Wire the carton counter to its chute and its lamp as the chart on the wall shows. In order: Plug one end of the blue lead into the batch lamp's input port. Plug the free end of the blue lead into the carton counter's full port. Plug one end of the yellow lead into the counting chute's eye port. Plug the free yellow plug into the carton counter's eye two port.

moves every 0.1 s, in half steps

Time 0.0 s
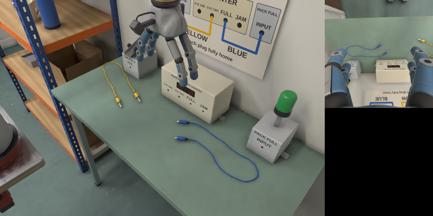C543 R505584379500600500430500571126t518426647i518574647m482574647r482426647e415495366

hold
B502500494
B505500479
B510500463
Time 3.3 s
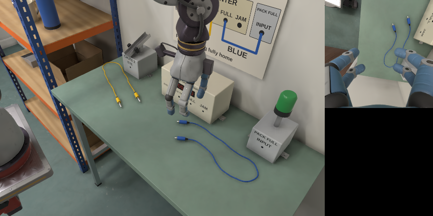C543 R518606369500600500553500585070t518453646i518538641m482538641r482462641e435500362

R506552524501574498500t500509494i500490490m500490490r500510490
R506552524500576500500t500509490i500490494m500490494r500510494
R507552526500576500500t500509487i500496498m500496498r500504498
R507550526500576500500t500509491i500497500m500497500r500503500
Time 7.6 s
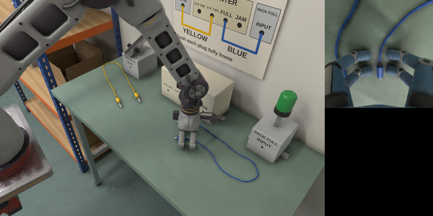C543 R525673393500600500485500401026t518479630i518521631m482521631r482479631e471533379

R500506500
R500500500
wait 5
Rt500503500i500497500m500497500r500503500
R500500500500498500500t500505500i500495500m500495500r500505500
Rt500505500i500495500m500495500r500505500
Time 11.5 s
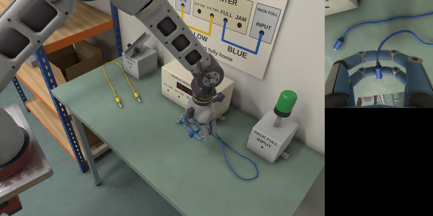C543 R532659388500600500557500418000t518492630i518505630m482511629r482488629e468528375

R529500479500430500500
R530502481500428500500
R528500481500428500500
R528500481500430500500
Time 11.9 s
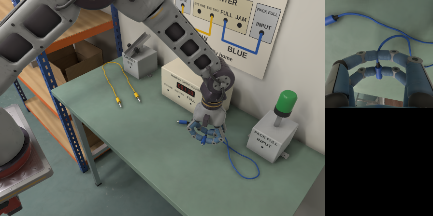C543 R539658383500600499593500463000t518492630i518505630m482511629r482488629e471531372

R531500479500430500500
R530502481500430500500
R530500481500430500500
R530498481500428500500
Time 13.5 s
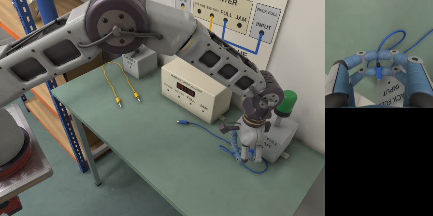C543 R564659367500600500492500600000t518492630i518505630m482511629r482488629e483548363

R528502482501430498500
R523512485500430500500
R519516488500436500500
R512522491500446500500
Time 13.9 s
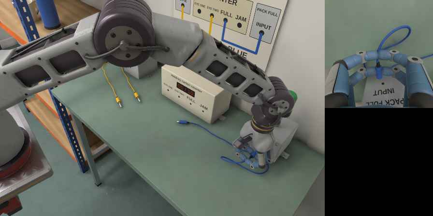C543 R569661363500600500440500580000t518492630i518505630m482511629r482488629e486554361

R506518496500460500500
R503514499500478500500
hold
hold
R500500500
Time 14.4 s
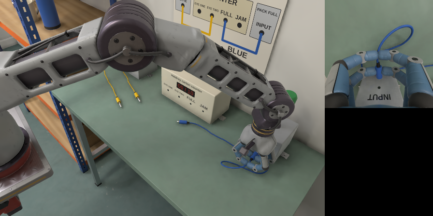C543 R570663363500600500430500571000t518492630i518505630m482511629r482488629e487556360

hold
hold
hold
Rt500514490
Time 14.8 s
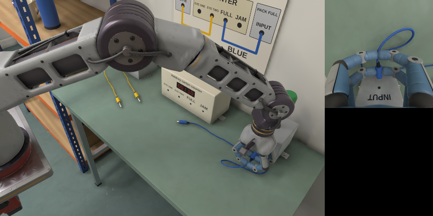C543 R570664363500600500430500571000t518492630i518505630m482511629r482488629e487556360

hold
R503500503
R507500509500504500500m500480487
R512500513500508500500
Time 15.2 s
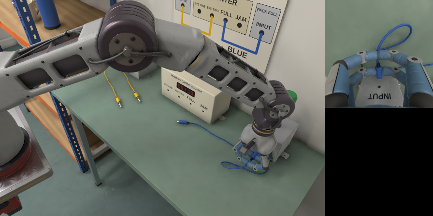C543 R570663364500600500430500571000t518493630i518504630m482511629r482488629e487557361

R515500516
R513502516500504500500
R512502513
R512500509
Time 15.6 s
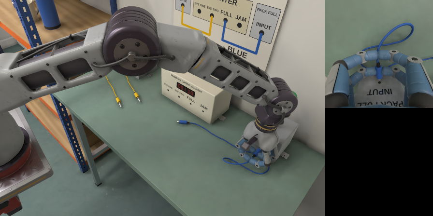C543 R573664367500600500433500574000t518492630i518504630m482511629r482488629e488560363

R508500507i500479484
R506500507
R508498507
R508500507
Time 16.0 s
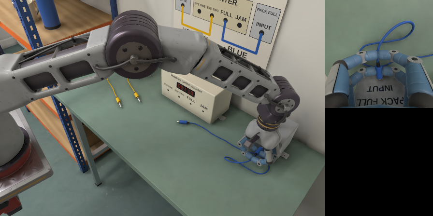C543 R575664368500600500433500574000t518492630i518504630m482511629r482488629e489563363

R509500510
R509500510
R511500510
R512500513
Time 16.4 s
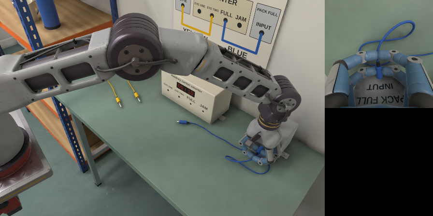C543 R576664369500600500433500574000t518492630i518504630m482511629r482488629e490564364

R512500513
hold
R511500510
hold
hold
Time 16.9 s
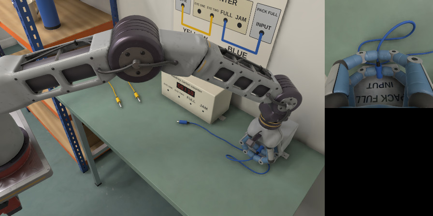C543 R577664370500600500433500574000t518492630i518504630m482511629r482488629e490565364

R506500506
R503500503
R500500500
R497502497
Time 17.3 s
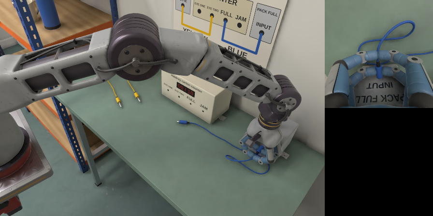C543 R576663370500600500433500574000t518492630i518504630m482511629r482488629e489564364

R497502497
Rt500514490
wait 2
Rt500512491i500482486m500482489r500518489
R501500498t500507495i500490493m500488494r500513494
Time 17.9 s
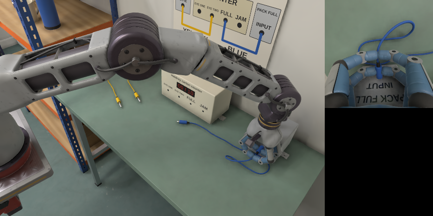C543 R576663369500600500433500574000t518492630i518504630m482511629r482488629e489564364

R499496497t500497499i500505499m500499500r500502500
R499488497t500490500i500512500m500506501r500495501
R496472499t500485502i500518500m500511501r500490501
R493458502500498500500t500485501i500518500m500513500r500487500
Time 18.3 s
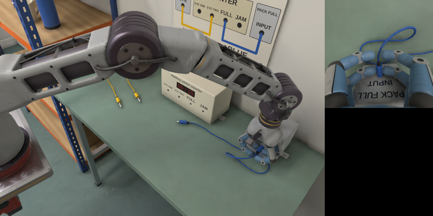C543 R576662369500600500433500574010t518486630i518512630m482515630r482486631e489562364

R481458512500492500500t500493500i500509500m500508500r500492500
R466470522500484500500i500502500m500503500r500497500
R446482538500478500500t500501500m500499500r500501500
R429494549500476500500
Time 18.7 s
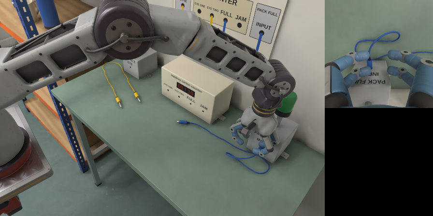C543 R569654374500600500426500567031t518476631i518523630m482524631r482476631e484550366

R417500559500476500500
R411500563500476500500
R410498565500476500500
R410498565501474503500
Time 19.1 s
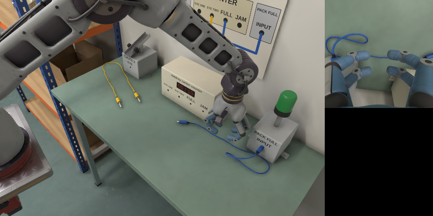C543 R551654387501600500415501553030t518477631i518523630m482523631r482477631e475536373

R411500568501474503500
R413500568499476502500
R417500565500476500500
R422504561502476501500
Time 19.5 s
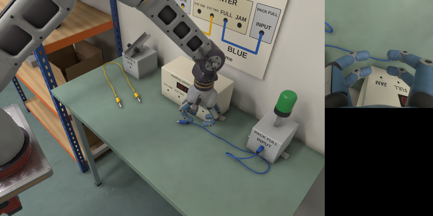C543 R532654401501600500407501536030t518477631i518523630m482523631r482477631e466527381

R438516554501476503500
R456530544499476502500
R477542528500480500500
R490546516500486500500
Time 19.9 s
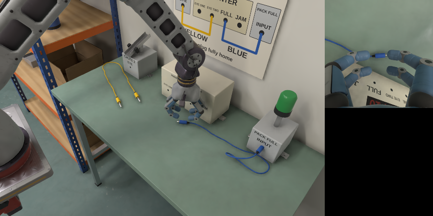C543 R522660411500600500402500520030t518477631i518523630m482523631r482477631e463527387

R498538506500492500500
R501520504
R502508501
hold
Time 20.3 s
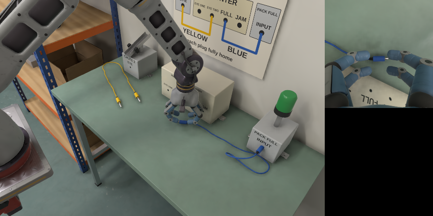C543 R522665412500600500401500516030t518477631i518523630m482523631r482477631e466530389

R500500500
hold
Rt500502500i500499500m500498500r500502500
R501506503t500505500i500495500m500495500r500505500
R504514506r500505500
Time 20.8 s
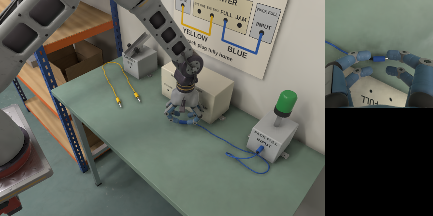C543 R522666412500600500401500516025t518480631i518521630m482520631r482480631e466530389

R504522508500498500500t500504500i500495500m500495500r500505500
R504524508t500503500i500495500m500495500r500505500
R502524505i500495500m500495500r500505500
R501520503t500503500i500495501m500495500r500505500
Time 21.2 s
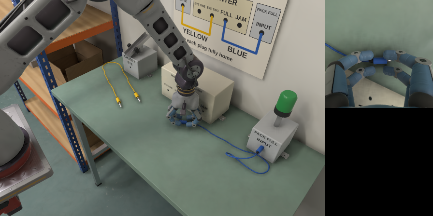C543 R523671413500600500401500515015t518483631i518515630m482514631r482486631e468534391

R500514500t500504500i500495500m500495500r500505500
R500510500t500504500i500495500m500495500r500505500
R501504498t500504500i500495500m500495500r500505500
R501500498500506500500t500504500i500495500m500495500r500505500
